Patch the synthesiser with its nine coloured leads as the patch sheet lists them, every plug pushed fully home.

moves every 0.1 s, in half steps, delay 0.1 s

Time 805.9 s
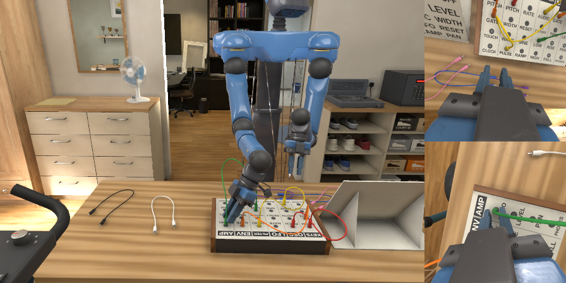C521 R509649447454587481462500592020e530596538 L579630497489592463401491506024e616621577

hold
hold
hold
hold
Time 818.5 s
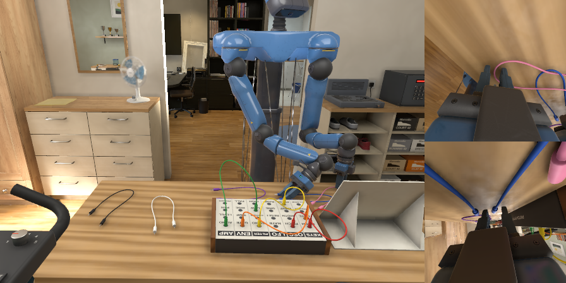C521 R573666510426565483521499402028e560613574 L648669537500600500428500431024e630627613

R499502502
L499502502
hold
hold
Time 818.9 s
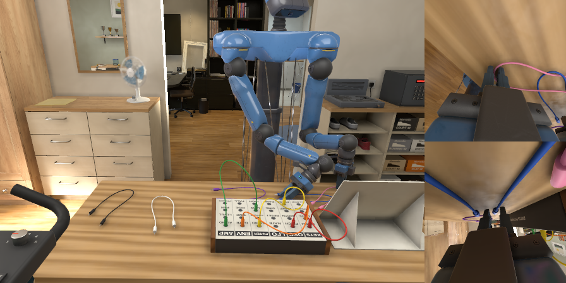C521 R573667511425564484520500402014e560613573 L649669538500600500428500431005e630627614

hold
hold
hold
L515498510
L536492524
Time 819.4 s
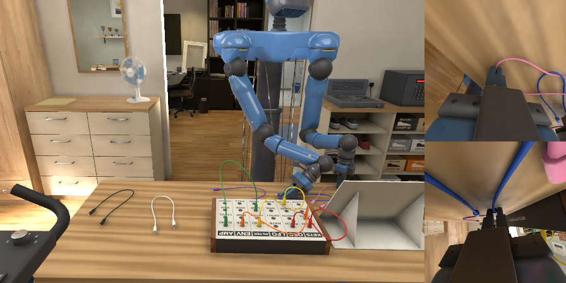C521 R573667511425564484520500402010e560613573 L649669538500600500428500431002e630627614

L555484540
L569476550499504497500
L579468539496510494500
L583462519493518491500
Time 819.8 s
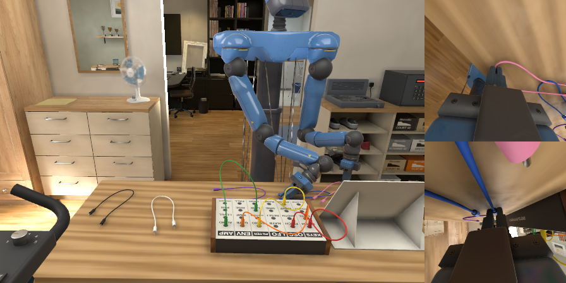C521 R573667511425564484520500402010e560613573 L660666546500600499427499432002e627627617

L582458486492528488500
L577456456492536488500
L567462436494538489500
L558470421495538490500
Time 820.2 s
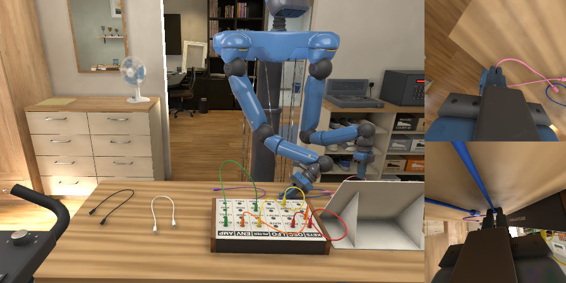C521 R573667511425564484520500402010e560613573 L677657544506600492415500447002e631628609

L544478414498536493500
L532482410500534496500
L525482407501532496500
L520484407504530500500
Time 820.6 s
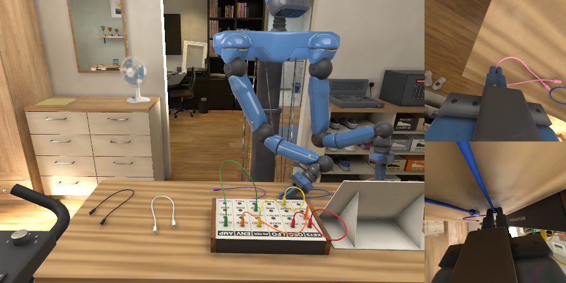C521 R573667511425564484520500402010e560613573 L688652525508599488404504473002e642626593

L521490416507526503500
L524502436509518504500
L529528492511500506500
L530552546510484508500
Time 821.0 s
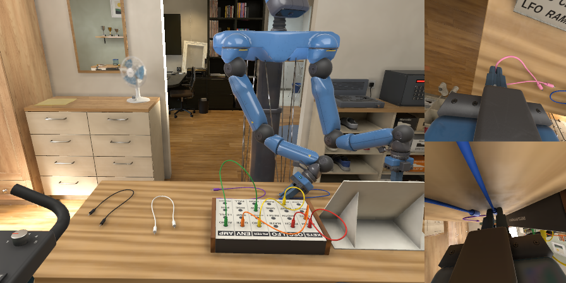C521 R573667511425564485520500402010e560613573 L693651508505600493400504492002e651620576

L524564571507476505500
L518564571504476501500
L511552556502482501500
L504538540502488501500
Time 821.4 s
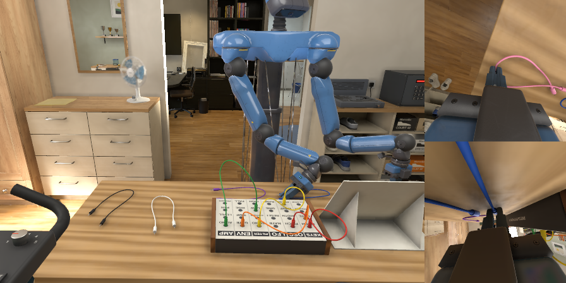C521 R573667511425564484520500402010e560613573 L699663520501600499403501478002e651622582

L501520520502494501500
hold
L500498500
hold
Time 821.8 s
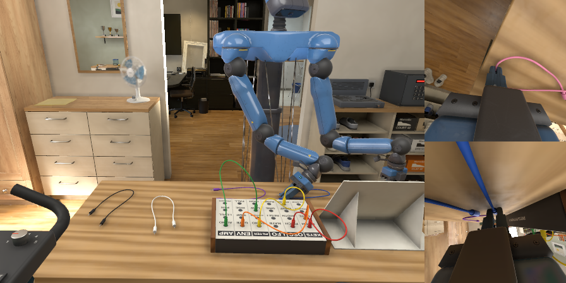C521 R573667511425564484520500402010e560613573 L699669525500600500404500472002e649623586

L500500500500500500522
hold
hold
hold
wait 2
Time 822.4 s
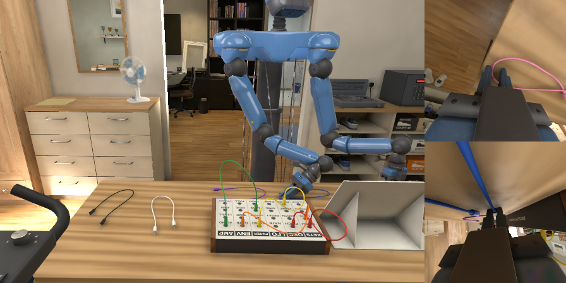C521 R573667511425564484520500402010e560613573 L699669525500600500404500472024e649623586

R501500498498498499500 L498496499
R502486494495492496500 L501480498497500497500
R506464489491486490500 L500460496493498495504
R512432485486478486500 L481442493489492500500
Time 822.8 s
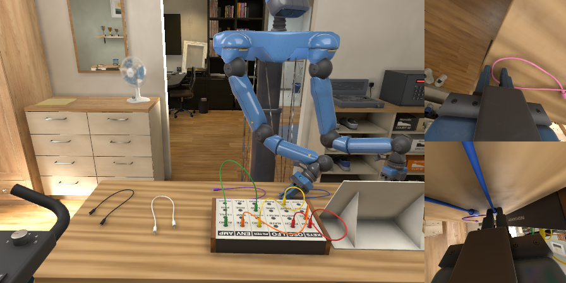C521 R574666510426565481523498403010e559614575 L699667525501600499404501472024e649624586

R518402481485470484500 L457436490483486504500
R528386472490468481500 L421460487484476515500
R541384460496468481500 L387492483484466530500
R554396448505466482500 L371508485489462539500
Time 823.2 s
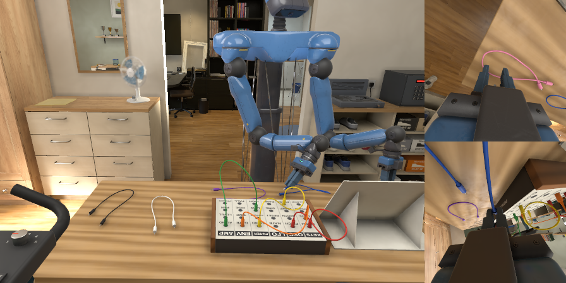C521 R578646506441571462541486410010e554618581 L690656523498599488408493462028e646625589

R561414440510466485500 L367508490494460543500
R554448448515474489500 L368504493499462547500
R541480460516482491500 L367500494503462548500
R523496479510490495500 L367498496509464549500
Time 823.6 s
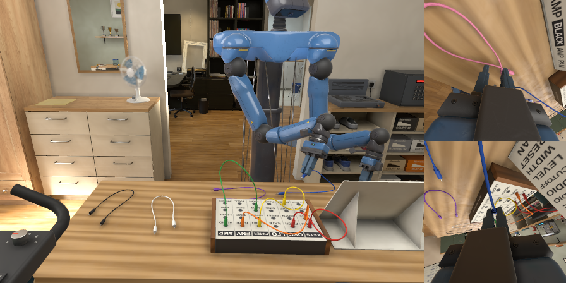C521 R590628494460580456559486421010e561612572 L661657520473594479429466438028e638627597

L364498497515464551500
L366496498522466553500
L367496501529466554500
L366496503536468552500
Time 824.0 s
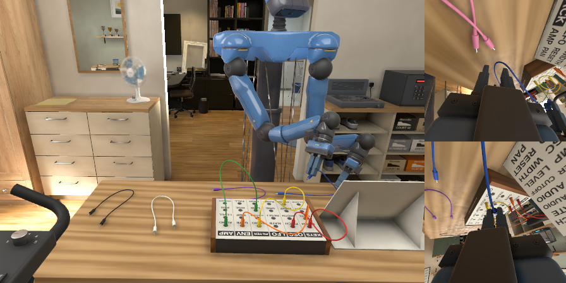C521 R593628491464583458563488423010e562609569 L632656519447581477464454419028e633628604

L367496507542468552500
L375494512547470550500
L388494517549474546500
R500498500 L416494517542482535500
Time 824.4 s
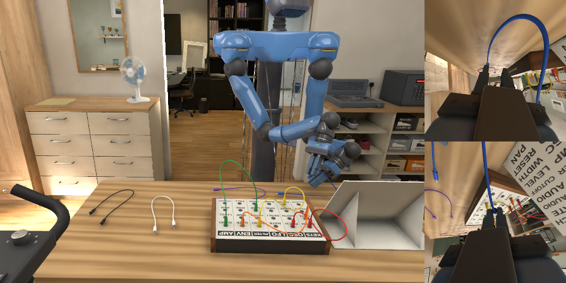C521 R593628491463583458563488423010e562609569 L603655521424563484500476403028e632628608

L446494514529488524500
L474496507515494512500
R500500500 L493500502505498504500
L498500499
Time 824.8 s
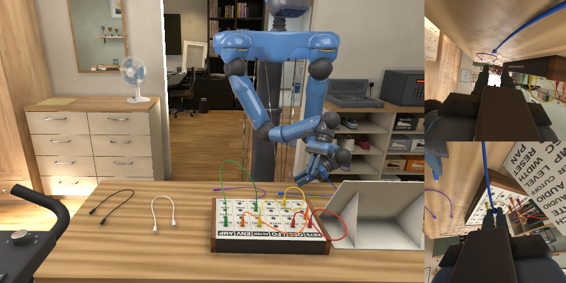C521 R593627491463583458563488423010e563609569 L590654523414551489512499401028e631628609

hold
L498502499
L484510498500504500500
L465522497500508500500
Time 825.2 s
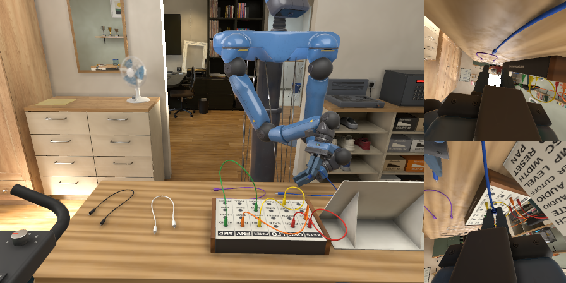C521 R593628491463583458563488423010e563609569 L590654523414550489513500401028e632628609

L445536498500512500500
L434546498500512500500
L449542500500508500500
L472532500
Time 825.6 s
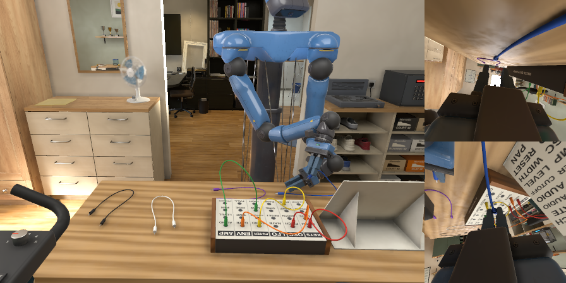C521 R593628491463583458562488423010e563609569 L579661523414550496505500400028e632628605

L489520500
L499510502
L502504501500500500500
hold
